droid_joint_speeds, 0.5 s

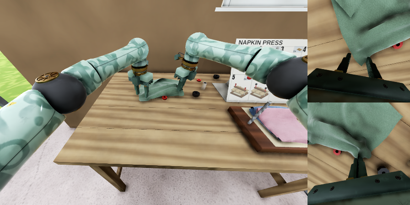R joints 120 21 -100 56 136 -100 25, 705 -167 51, 7 12 -99, 64 -77 -5, 2. L joints 113 -3 -86 36 128 -116 46, 689 36 34, 0 0 -100, -53 -85 0, 46. Torso joints 141. Base. Head -3 41. Camera 248 -4 358, 75 -4 -66, -5 -100 0

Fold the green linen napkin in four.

[0.00, 0.00, 0.00, 0.00, 0.00, 0.00, -0.01, 0.98, 0.03, -0.03, 0.02, -0.06, 0.03, -0.05, -0.01, 0.58, 0.000, 0.000, 0.000, 0.000, 0.00, 0.00]
